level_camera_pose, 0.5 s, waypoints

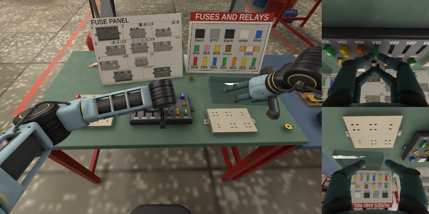R 294 371 346, -1 87 50, -100 0 -2, 41, tips 18 -29 131, 19 29 131, -19 66 131, -19 -66 131. L 2 472 378, -1 86 51, -100 0 -2, 2, tips 18 10 129, 19 -8 130, -19 -4 130, -19 5 130. Base. Head 0 52. Camera 540, 0 78 62, 100 0 0
R573593336499587550400500498041t500500500i500500500m500500500r500500500 L500618344499586551400500498002t500500500i500500500m500500500r500500500 B500500500 E500500

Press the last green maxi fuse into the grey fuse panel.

Rt500499500 L500622344499586551400500498000t500475485i500538469m500537468r500464470
